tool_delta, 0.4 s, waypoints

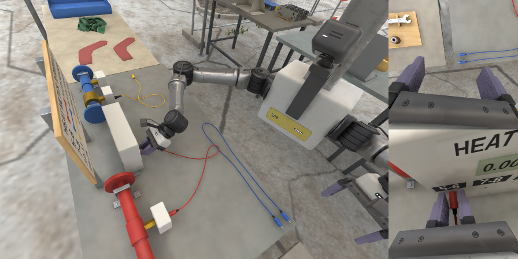R -148 635 426, -70 59 -41, -50 0 87, 19. L 386 422 130, -38 91 -13, -25 3 97, 94. Base. Camera 710, 6 76 65, 100 -8 0

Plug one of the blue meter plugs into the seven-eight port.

R506491449503500498510 L500500500
